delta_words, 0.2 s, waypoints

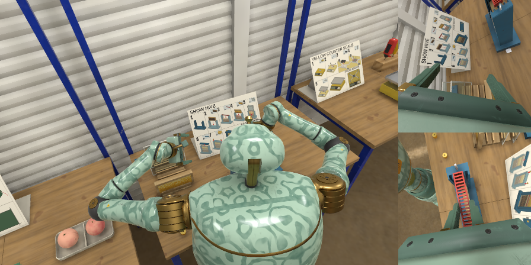R 174 903 792, -41 90 -19, -42 0 91, 23. L -134 854 772, 47 64 61, 5 67 -74, 110. Base. Camera 1139, -7 70 71, 100 9 0

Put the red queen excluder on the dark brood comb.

R down 4 close 23 B500500500
